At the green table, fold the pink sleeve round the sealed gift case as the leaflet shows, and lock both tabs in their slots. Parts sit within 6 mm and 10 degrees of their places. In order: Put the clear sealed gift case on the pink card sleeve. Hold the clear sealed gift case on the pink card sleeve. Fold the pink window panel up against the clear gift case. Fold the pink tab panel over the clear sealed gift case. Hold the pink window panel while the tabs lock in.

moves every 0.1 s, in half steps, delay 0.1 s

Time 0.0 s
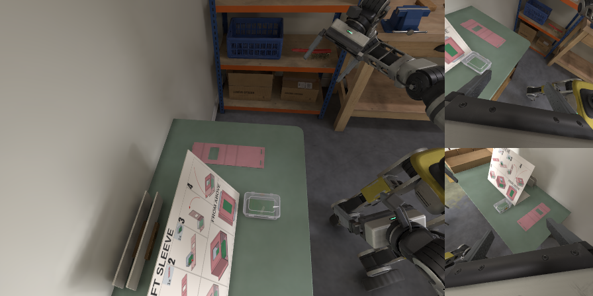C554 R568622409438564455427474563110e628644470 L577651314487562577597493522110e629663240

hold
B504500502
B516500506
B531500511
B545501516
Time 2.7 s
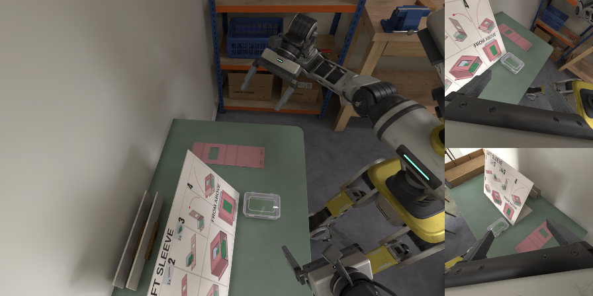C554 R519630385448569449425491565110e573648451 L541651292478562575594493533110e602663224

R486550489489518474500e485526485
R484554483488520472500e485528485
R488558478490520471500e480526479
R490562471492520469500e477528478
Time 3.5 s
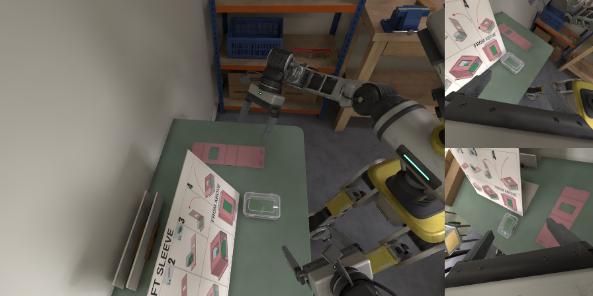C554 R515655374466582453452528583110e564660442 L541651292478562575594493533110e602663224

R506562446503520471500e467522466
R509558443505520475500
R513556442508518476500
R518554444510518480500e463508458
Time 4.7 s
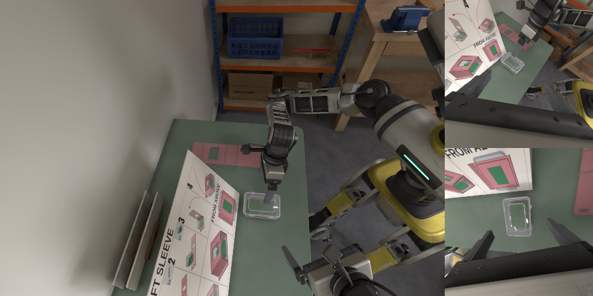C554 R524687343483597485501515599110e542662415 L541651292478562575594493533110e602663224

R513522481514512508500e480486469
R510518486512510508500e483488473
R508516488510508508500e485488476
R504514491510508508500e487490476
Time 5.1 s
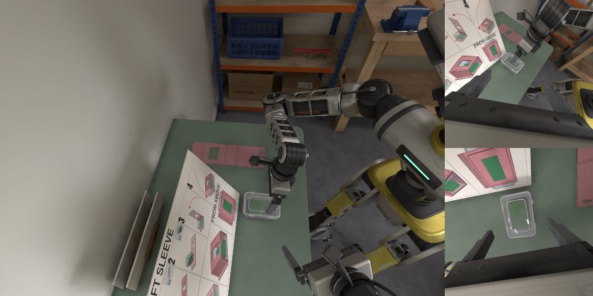C554 R527692339477597497509506599110e538659409 L541651292478562575594493533110e602663224

R503510495507506507500e490488482
R504508497505504505500e491488487
R502506498505504505500e492490491
R502504498
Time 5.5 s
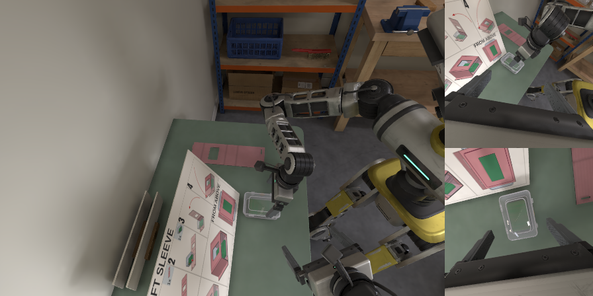C554 R528694338472596503513501599110e536657406 L541651292478562575594493533110e602663224

hold
hold
hold
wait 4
R494516501e499494506
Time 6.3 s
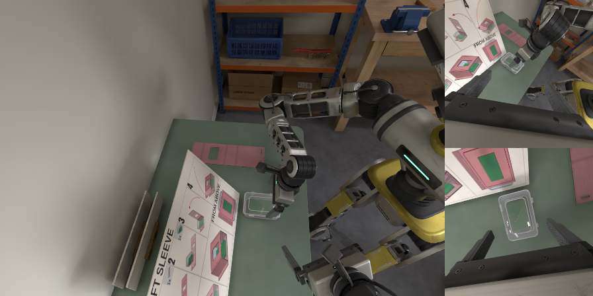C554 R528694338471596504514500599110e535657405 L541651292478562575594493533110e602663224

R488532502e500490510
R484542503500500502500e502496512
R484544503
R484546503
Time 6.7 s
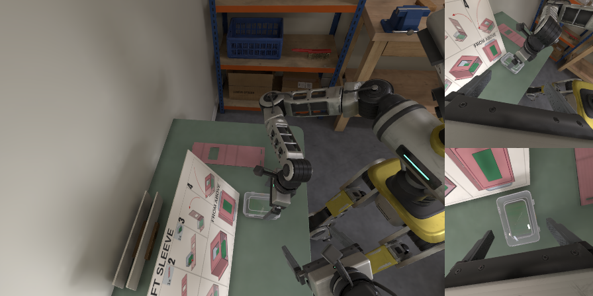C554 R525701338471596504514500599110e536656407 L541651292478562575594493533110e602663224

R484546503
R486542503
R488534502498498500500
R492518502
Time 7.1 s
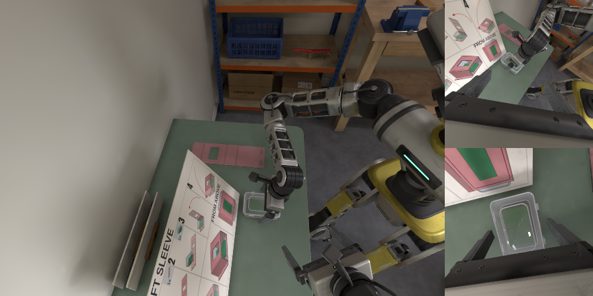C554 R522710339471596504514500599110e538659409 L541651292478562575594493533110e602663224

R498506500500500500500
hold
hold
R500500500500500500460
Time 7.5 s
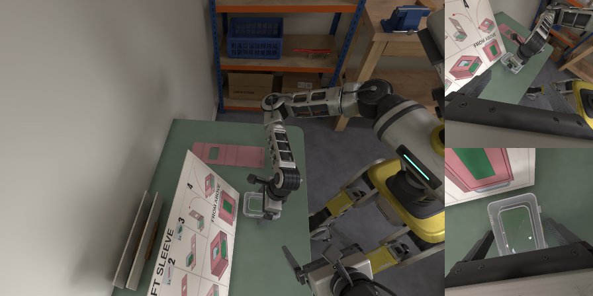C554 R521712339471596504513500599110e538660409 L541651292478562575594493533110e602663224

R500500500500500500460
R500500500500500500460
R500500500500500500490
R500498500500500500490
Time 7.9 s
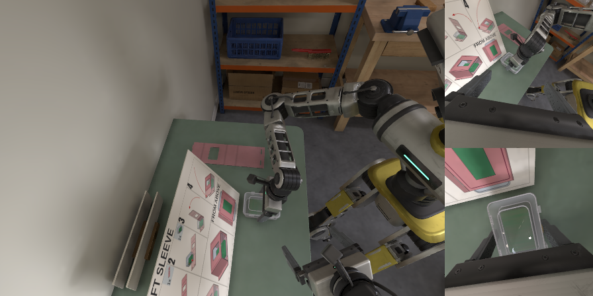C554 R521712339471596504513500599089e538660409 L541651292478562575594493533110e602663224

R500486500500500500490
R500470500
R500456500
R500450500
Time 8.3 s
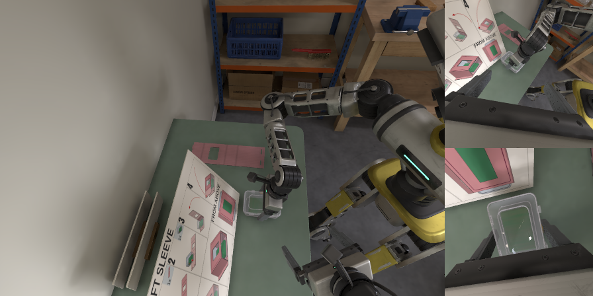C554 R521706339471596504513500599089e537658409 L541651292478562575594493533110e602663224

R500456500
R500468500
R500484500
R500494500
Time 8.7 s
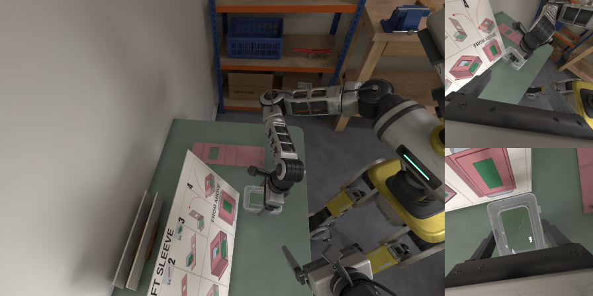C554 R521700339471596504513500599089e536655408 L541651292478562575594493533110e602663224

hold
hold
R498500513500510500500
R496502529500522500500
R493504548500536500500
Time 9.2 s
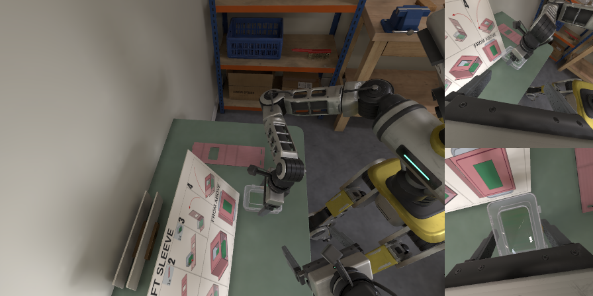C554 R521700341471596505518500598089e537655410 L541651292478562575594493533110e602663224

R490504563500548500500
R489506578500560500500
R488506586500568500500
R489508590500570500500
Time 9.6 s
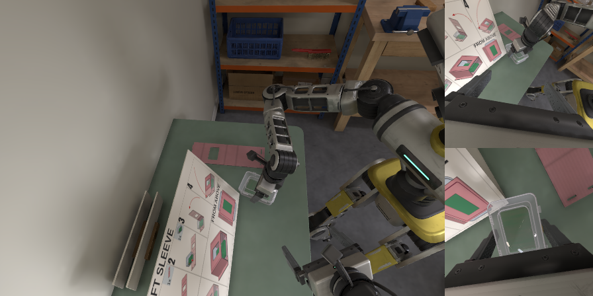C554 R519701355475596516554500584089e541655419 L541651292478562575594493533110e602663224

R487508590500570500500
R489506590500570500500e528484550
R490506587500568500500e528478548
R490506583500564500500e528482541
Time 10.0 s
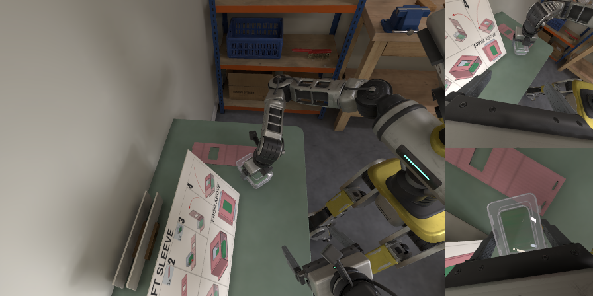C554 R517702375486596526589501545089e547652430 L541651292478562575594493533110e602663224

R491506577500562500500
R491504571500558500500
R493504560500550500500
R495504546500536500500
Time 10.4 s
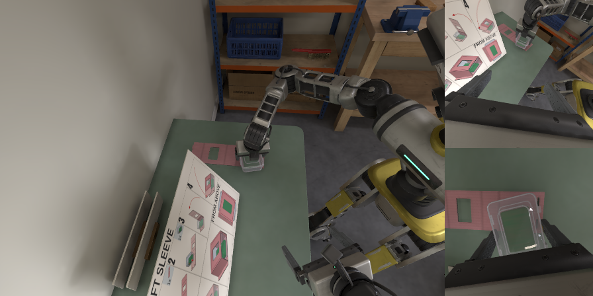C554 R515703391499596529600501501089e553649438 L541651292478562575594493533110e602663224

R496502531502524500500
R497500515502512500500
hold
R500500500500500500500
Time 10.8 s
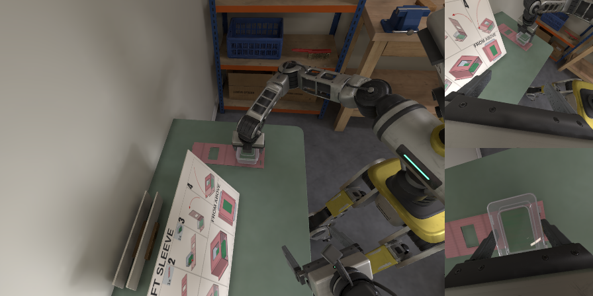C554 R514704397504596529599501486089e554649439 L541651292478562575594493533110e602663224

hold
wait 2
R500508500
R500518500
R502524500
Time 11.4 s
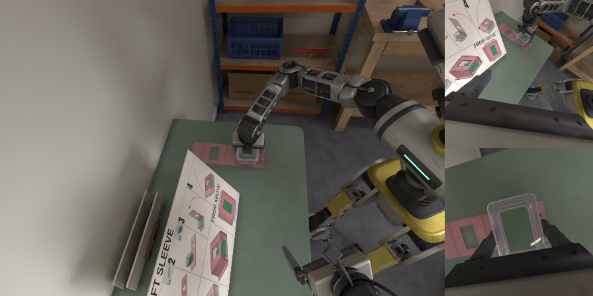C554 R514706397504596529599501486089e554649439 L541651292478562575594493533110e602663224

R500524500 L501502504500500500460
R500522502 L503508518502498502460
R500520502 L505516536505496503460
R500512500 L509528557507492507460
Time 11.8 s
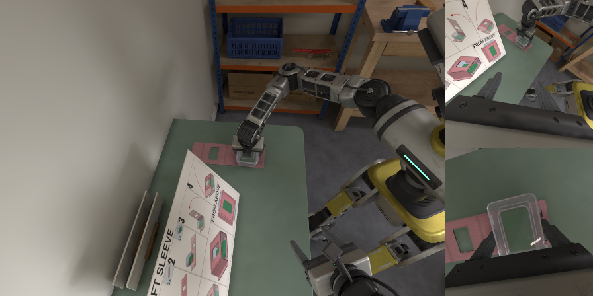C554 R514711397504596529599501486089e555651439 L542653296477561576594494534056e602665225

R500504500 L512534571510492508460
L508522549507494505471e513502493
L501506518e513456463
L500500500e515434452
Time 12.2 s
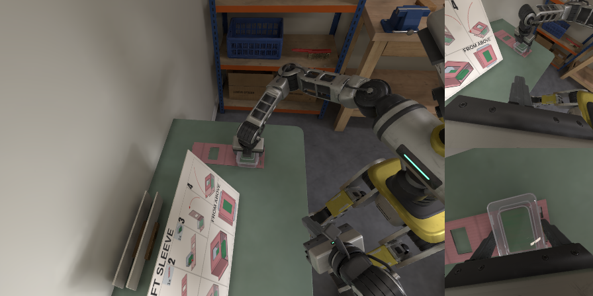C554 R514711397504596529599500486089e555651438 L543657306471556577592496538000e605665223

Le514432459
Le514432465
Le513434471
Le510438478
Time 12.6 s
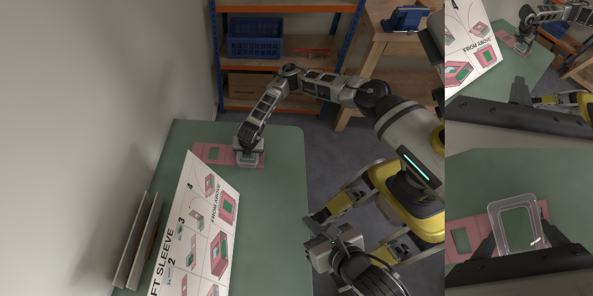C554 R514711397504596529599500486089e555651439 L543658306471556577592496538000e608651216

Le509436482
Le509436484
Le508438488
Le505440493
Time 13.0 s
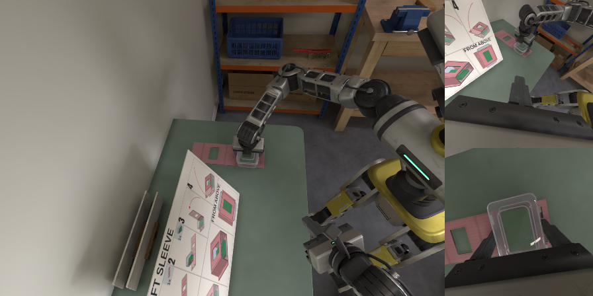C554 R514711397504596529599500486089e555651438 L543658306471556577592496538000e609637212

Re502502502 Le506442497
Le502444502
Le504444501
Le501446506
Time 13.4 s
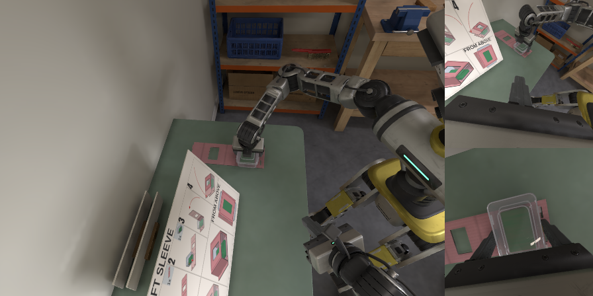C554 R514711397504596529599500486089e555651438 L543657306471556577592496538000e610625212

Le502446508
Le502448510
Le500450512
Le499452515
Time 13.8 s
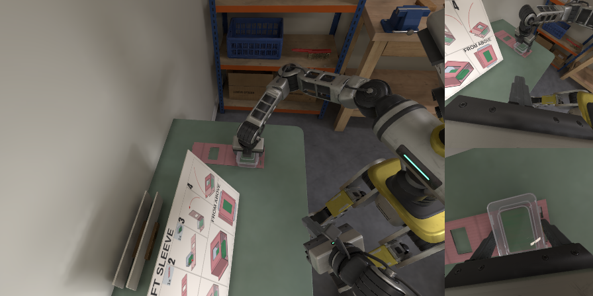C554 R514711397504596529599500486089e555651438 L543657306471556578592496538000e611614214

Le501454514
Le499458516
Le499460516
Le499460518
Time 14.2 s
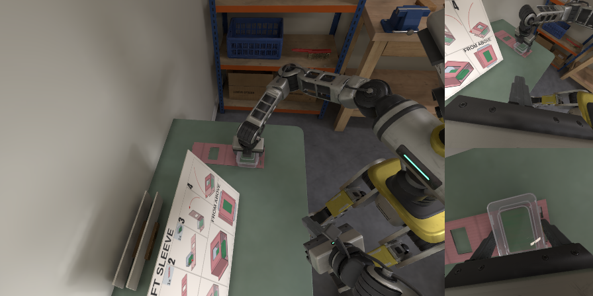C554 R514711397504596529599500486089e555651438 L543657306471556578592496538000e611605218

R500500500498500500521 Le499462518
R500502500 L505514527505498503500e485480517
L512534571509492506500
R500490500 L511548600512488510500
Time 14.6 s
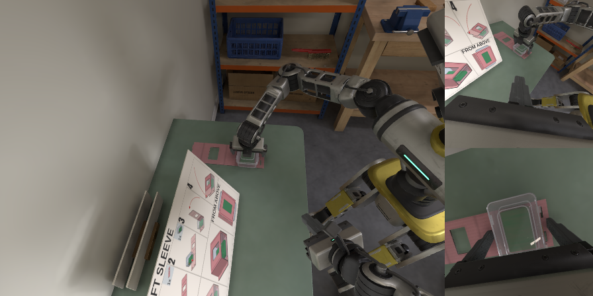C554 R514712397504596529599500486110e555651439 L545661313468553578592496540000e606601222

R500470500 L506548607514488511500
R498446500 L498548606514488511500
R496428501500496500500 L490546606514488511500
R482440501500480498500 L480544608514488511500
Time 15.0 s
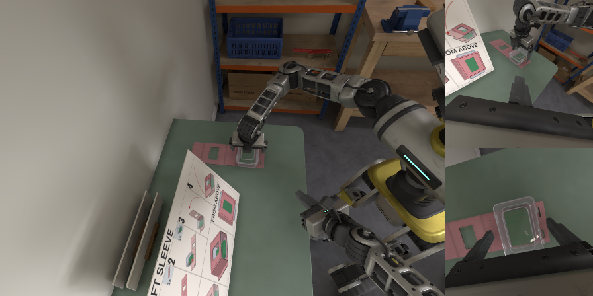C554 R514701397503596529599500487110e555648439 L544672336457542580588499548000e587614231

R462470503495456497500 L471544605516488509500
R450494506493440495500 L461544603516488509500
R444502507493434493500 L455542602514488510500
R444504507495432495500 L450538601514488511500
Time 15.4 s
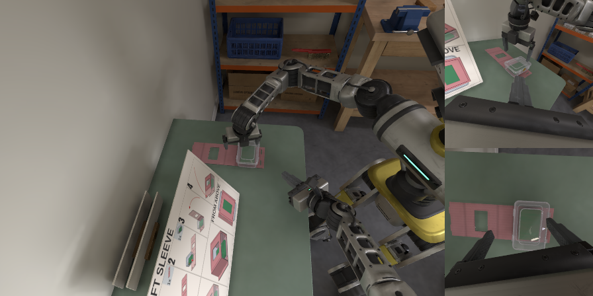C554 R504697398496597524596497526110e554647439 L537681358448531579584500555000e573634249

R444506505493432495500e496490499 L446538600514488510500
R444504505493432495500 L447538596512488510500
R444502507493430495500 L450536591512490510500
R446506504493430495500 L456536576512492508500
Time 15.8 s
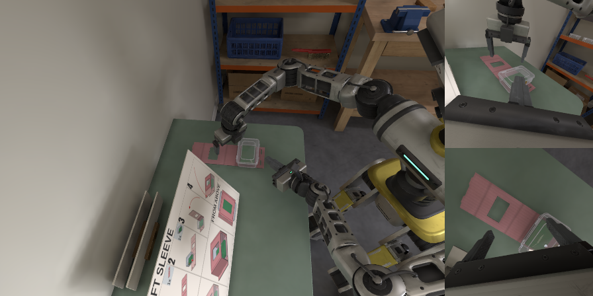C554 R492698399490598515571496570110e552645438 L526690379440520577579501561000e570653270

R446506504493432495500 L464536558509494504500
R450504504493436495500 L473534540505496503500
R456502502493440497500 L482534524
R466502503495452497500 L488532511
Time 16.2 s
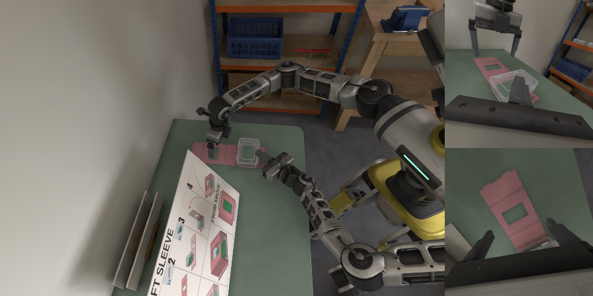C554 R482699400489599505530499595110e549646435 L520698388437516576577500564000e573664281

R476502501498468498500 L494528503
R486500501498482500500 L498526500
R494500501 L500526500
R498500500500498500500 L500522500
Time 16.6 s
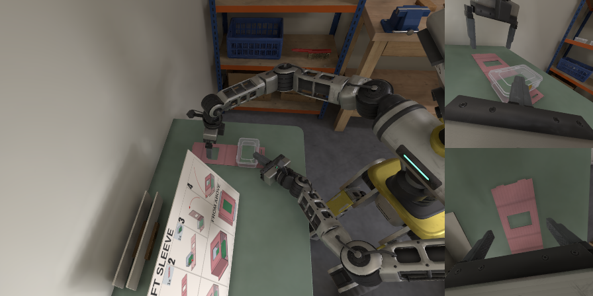C554 R478699401489599501515500599110e548646433 L520702389437514576577501564000e576669283

hold
L499522496
L499522494
hold
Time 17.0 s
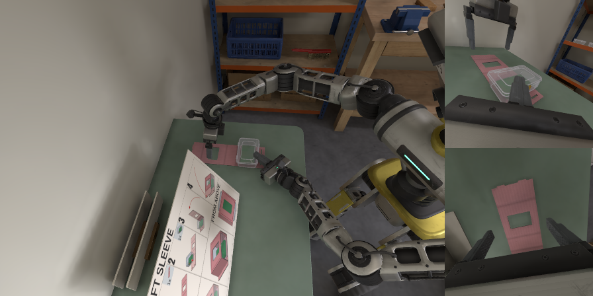C554 R478699400489599502514500599110e548646433 L520702389437513576577501564000e576670283

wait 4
R498502502
hold
hold
R498504500
R498516500
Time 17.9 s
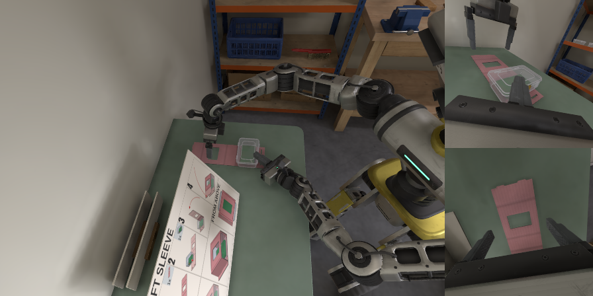C554 R478699401489599502514500599110e548647433 L520702389437512576577500564000e576670283

R498530500
R498538502
R500542502
R500544502
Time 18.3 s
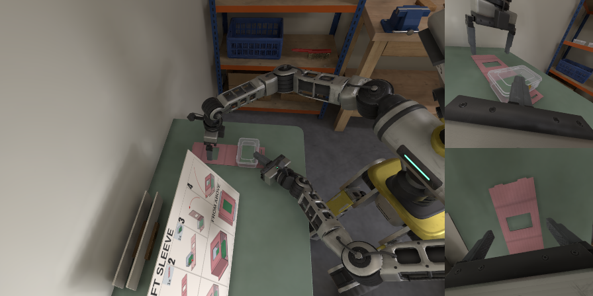C554 R478706401489599502514500599110e548649433 L520702389437512576577500564000e576670283

R498544500
R498540500
R498532500
R498518500
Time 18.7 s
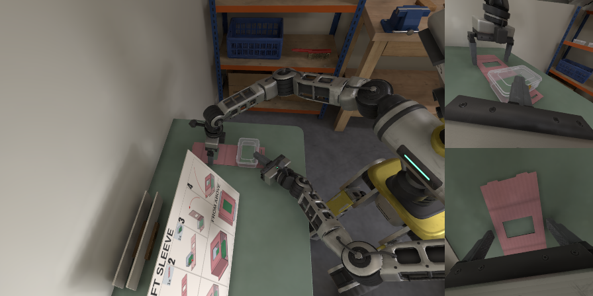C554 R478714401489599502514500599110e548651431 L520702389437512576577500564000e576670283

R498506502500500500460
R498506502500500500460
R500506502500500500490
R500506502500500500490
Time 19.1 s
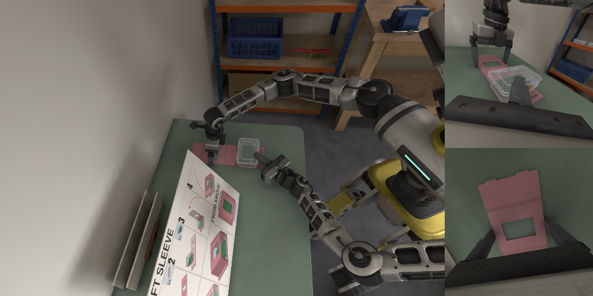C554 R478715401489599502514500599103e548652432 L520702389437513576577501564000e576670283

R500504502500500498490
R500494502
R500480502
R504464501
R508456500500500500500
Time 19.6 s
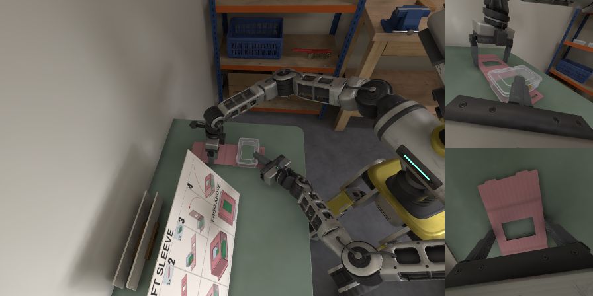C554 R478712401489599502514500599103e549650433 L520702389437512576577500564000e576670283

R514454499501500504500
R520450498502500508500
R528452497500500512500
R532458496501500516500
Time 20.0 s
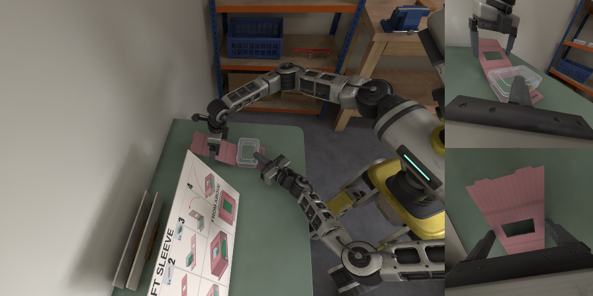C554 R482702400484599503515500599103e553646438 L520702389437513576577500564000e576670283

R536466495501500516500
R540470494501500516500
R544476496501500516500
R548484495501500514500
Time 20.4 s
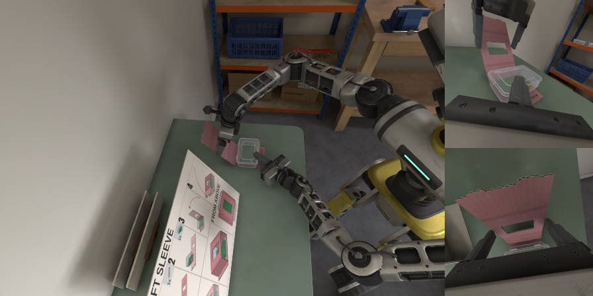C554 R490694399469595505515500599103e561641446 L520702389437513576577500564000e576670283

R544492494500500512500
R538498495502498510500
R524504497
R510510498500498498510
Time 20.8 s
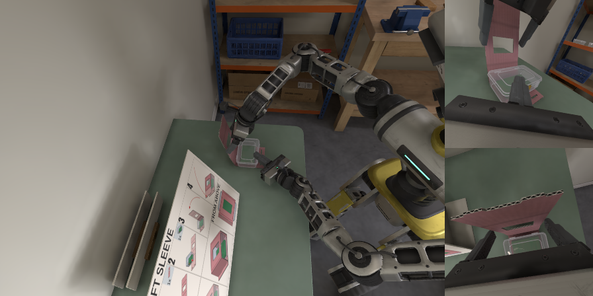C554 R498690398458591506515500599103e567637450 L520702389437513576577501564000e576670283

hold
R498510500
R496504501500500498500
R496500501500498498500
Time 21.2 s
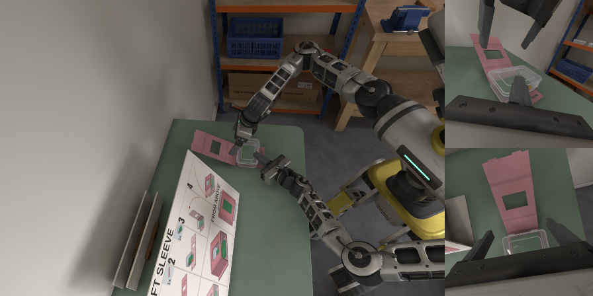C554 R499691398459591506514500599110e567637450 L520702389437513576577500564000e576670283

R486492503502490502500
R476484505505480503460
R462472505509464506460
R450464504514452508460
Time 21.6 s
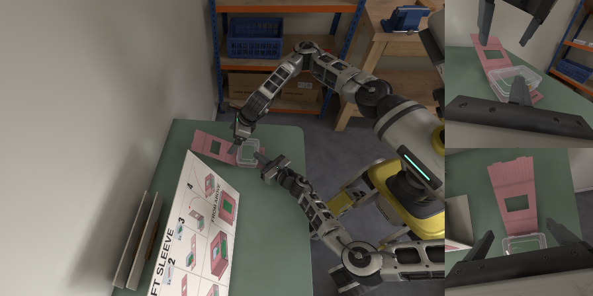C554 R496689398458591504504498600081e567637450 L520702389437513576577500564000e576670283

R440464506516442509460
R436468506516436509460
R432478509516436511465
R431488509516436511500
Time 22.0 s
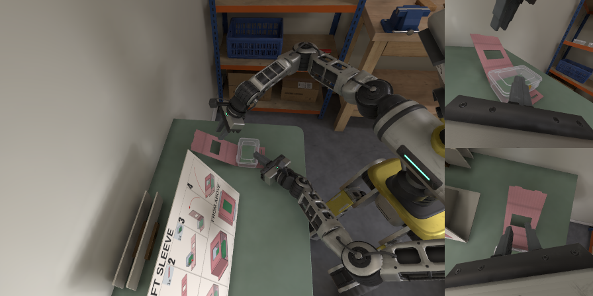C554 R483681399452588494461485591013e564638448 L520702389437513576577500564000e576670283

R429494512516434511500
R429496512516434511500
R429498512516434511500e464510472
R431500511517434513500
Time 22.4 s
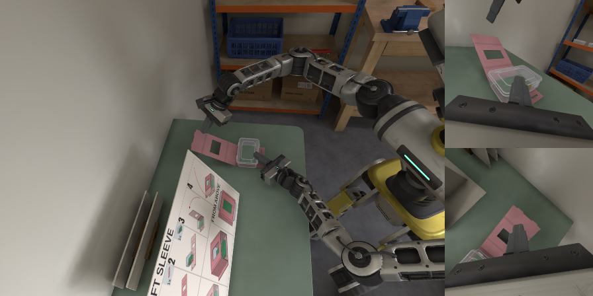C554 R468679402452585481426472561000e557640443 L520702389437513576577501564000e576670283

R437498510516440511500
R447500510514448510500
R460500506510460508500
R473500505507474505500
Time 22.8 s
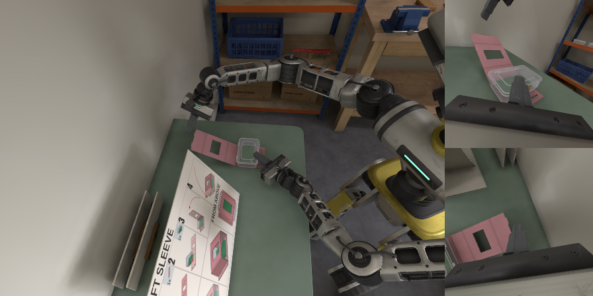C554 R456679404456584470411461522000e549642435 L520702389437512576577500564000e576670283

R487502505505488503500
R494502501502496502500
hold
hold
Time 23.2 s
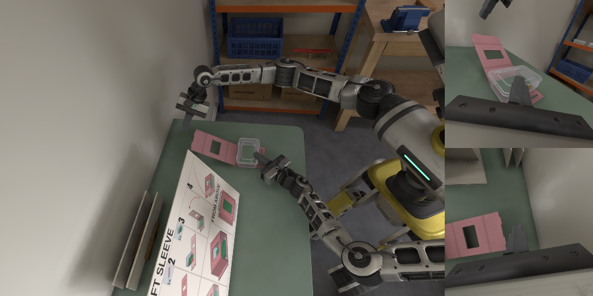C554 R453678404457584468410459513000e547642433 L520702389437513576577501564000e576670283

hold
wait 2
R496504503
hold
hold
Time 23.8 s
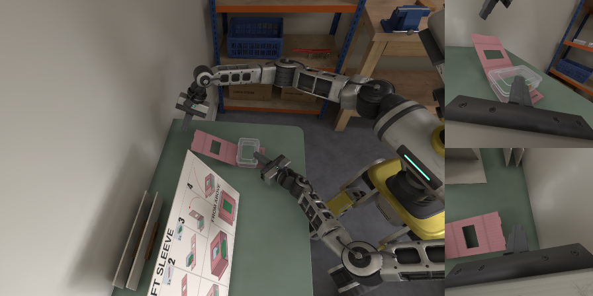C554 R453679404457584468410459513000e547642433 L520702389437513576577500564000e576670283

hold
R494522501
R489542504
R483564505500502500500
R481578506
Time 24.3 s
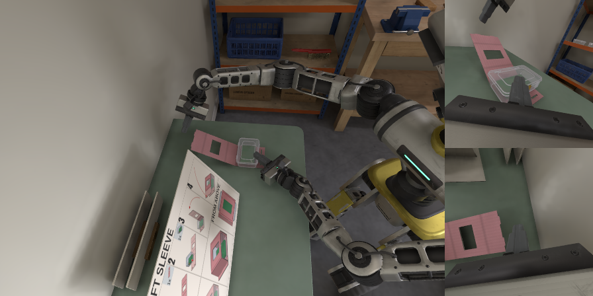C554 R452684405457584468410459513000e546645431 L520702389437513576577500564000e576670283

R486586503
R492584502
R496568501
R500546502
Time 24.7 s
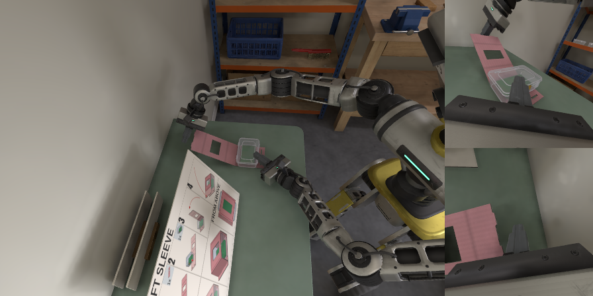C554 R449702405457584469410459514000e545651427 L520702389437513576577500564000e576670283

R508508500
R520476498
R536452495500500498500
R550444494499500496500
